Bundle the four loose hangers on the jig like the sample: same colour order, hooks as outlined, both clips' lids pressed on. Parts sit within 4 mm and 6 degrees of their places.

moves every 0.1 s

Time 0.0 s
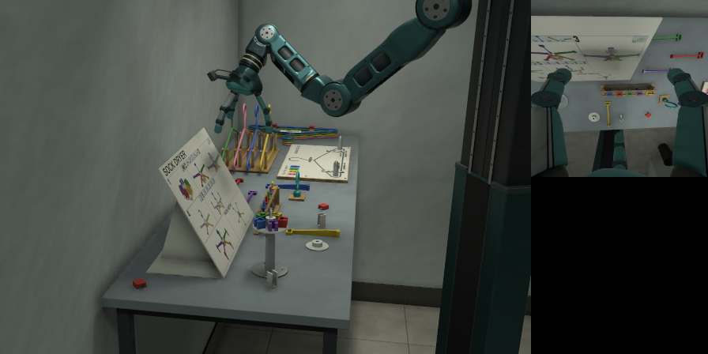C518 R479595674488599507563502578148t500416653i573542653m427542653e545572654

hold
R500501497500499501500t500506500i495497500m505497500
R501502492501498503500t500512500i490494500m510494500
R503504482502495506500i490494500m510494500
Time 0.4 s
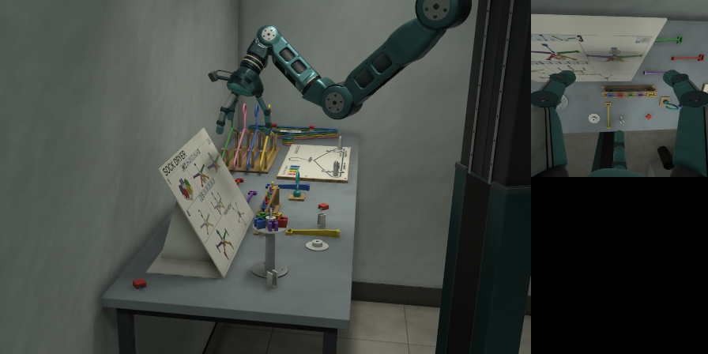C518 R479596672484598508561503579135t500424653i566538653m434538653e546574652

R504506473503492509500t500509500i491495500m509495500
R505507466504491511500t500506500i491495500m509495500
R506508463504491512500t500505500i491495500m509495500
R507508463503491512500t500505500i491495500m509495500
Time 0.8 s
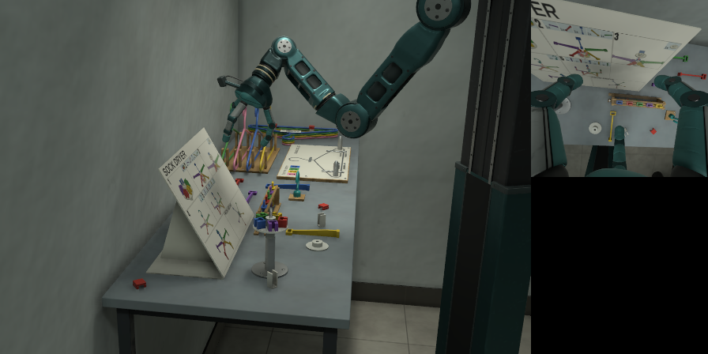C518 R481599659469595510550507586116t500432653i556533653m444533653e555584643

R507507464503491511500t500507500i491495500m509495500
R506507464503491510500t500508500i490495500m510495500
R506507464502491509500t500508500i490494500m510494500
R506508463501491507500t500508500i490494500m510494500
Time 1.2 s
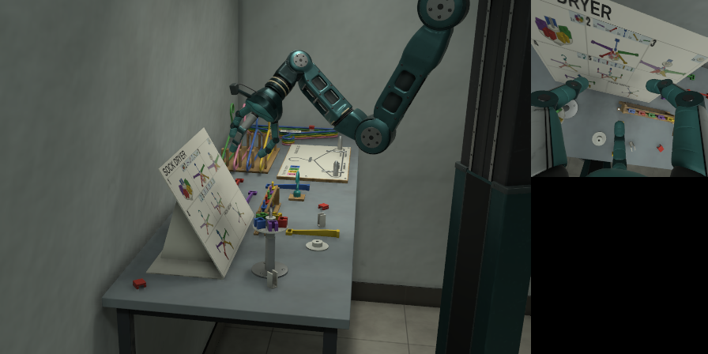C518 R483602641452587508535511593090t500442653i544526653m456525653e566591634

R507508463501491506500t500508500i490494500m510494500
R508507464501491504500t500508500i490494500m510494500
R508507464501491503500t500508500i489494500m511494500
R508508464500491501500t500511500i489494500m511494500
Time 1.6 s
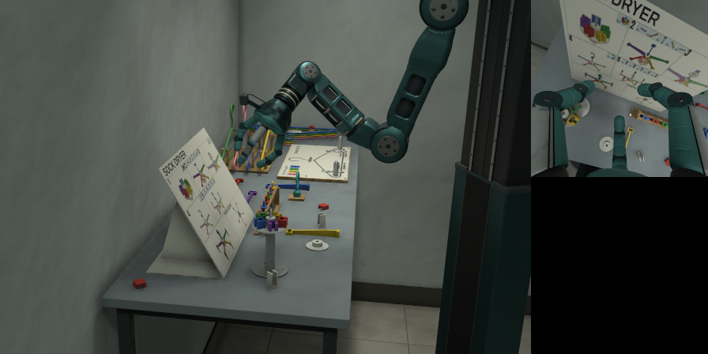C518 R487605625446584503522510597066t500451653i532519653m468519653e574595627

R508509464500491500500t500512500i495497500m505497500
R509509465500491498500t500512500i495497500m505497500
R509509465500491495500t500513500i496498500m503498500
R509509465500491493500t500505498i491495497m509495497
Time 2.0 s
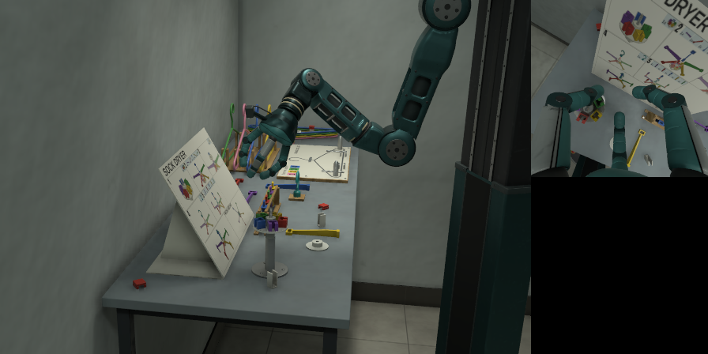C518 R491609609450587496509509599046t500467653i526515653m474515653e577596623

R508510465500491491500t500518493i476486488m524486488
R508510466501491489500t500503500i501500500m501500500
R508511466501492488500t500510498i492495497m509495497
R508511465502492486500t500495504i513507506m487507506
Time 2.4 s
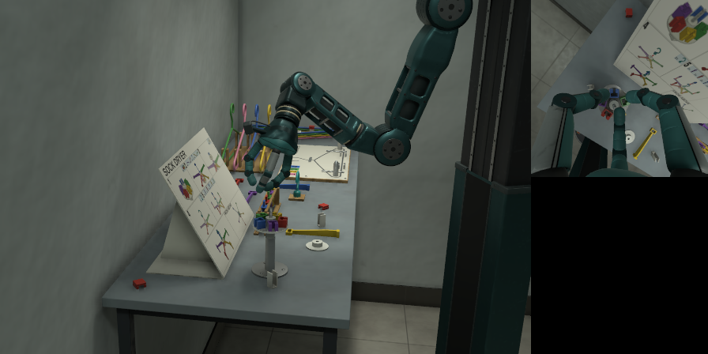C518 R495614594466594493498507600024t500476650i516509649m485509649e572595620

R509511465503493485500
R509511466504493484500t500495502i509505503
R510512466504494483500
R509512470504495485500
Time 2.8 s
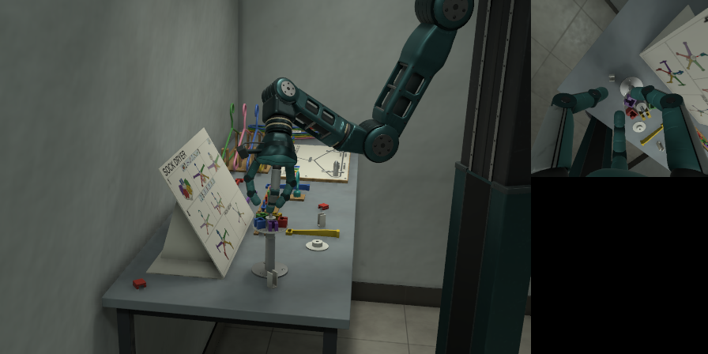C518 R500619579491600497489502599040t500471653i525514652m476514653e562591613

R508512478504496489500
R505515487502497493500
R502520496
R501523501
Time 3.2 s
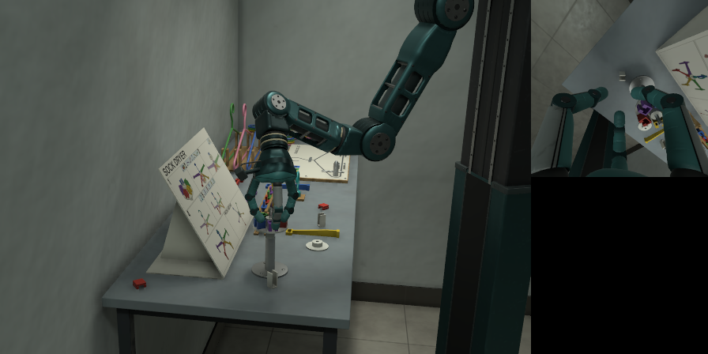C518 R502627574500600500485500599041t500471652i525514652m475514653e559589610

R500525504500500500500
R500526504
R499527503
R499527503
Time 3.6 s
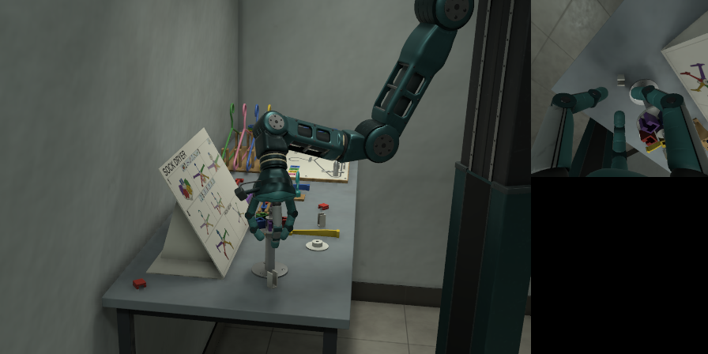C518 R502637576500600500485500599041t500471652i525514652m475514653e562590611

R500526504
R500523504
R500519503
R500511502
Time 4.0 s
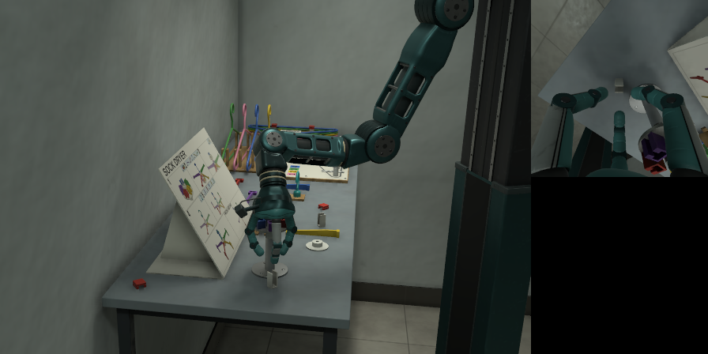C518 R502648577500600500485500599041t500471652i525514652m475514653e563591611

R500504500
hold
hold
hold
R500504500
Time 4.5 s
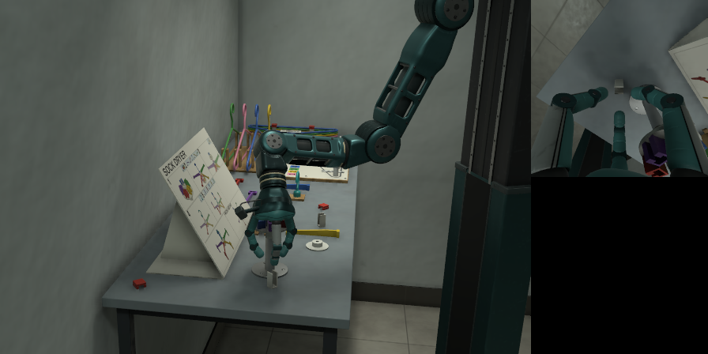C518 R501648577500600500486500599041t500471652i525514652m475514653e563591612

R499509499t500502500i498499500m502499500
R499513498t500503499i496498499m504497498
R499515498t500502500i498499500m502499500
R499516499t500502499i497498499m504498499
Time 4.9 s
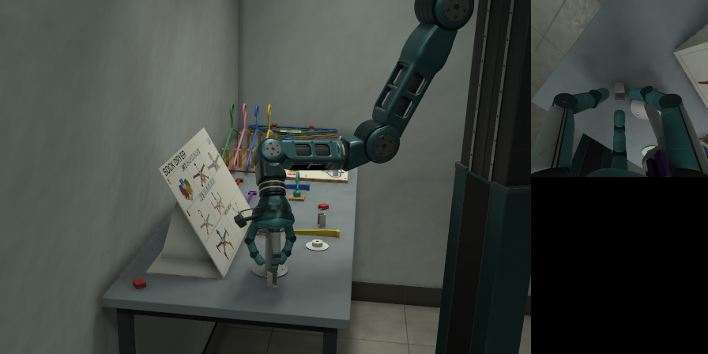C518 R501654576500600500486500599035t500474652i522513652m478513652e562590611

R500516500t500505499i494496498m506496498
R500513500t500500501i501500500m499500500
R500510500t500499501i502501501
R500506500t500497501
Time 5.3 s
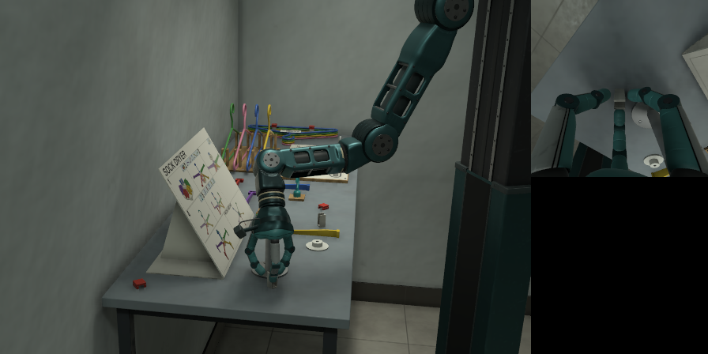C518 R501659576500600500486500599030t500476652i520511651m481511651e561590611

hold
hold
Rt500503500i498499500m501499500
Rt500505500i496498500m506496500
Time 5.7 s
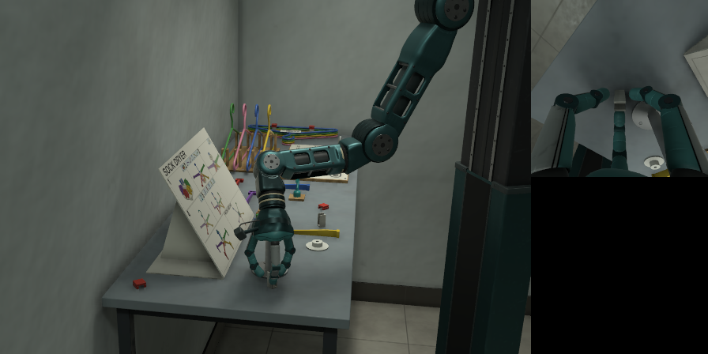C518 R501660576500600500486500599034t500475653i522513652m478513652e561590611

Rt500505500m508496500
Rt500505500i496498500m504498500
Rt500505500i496498500m504498500
Ri496498500
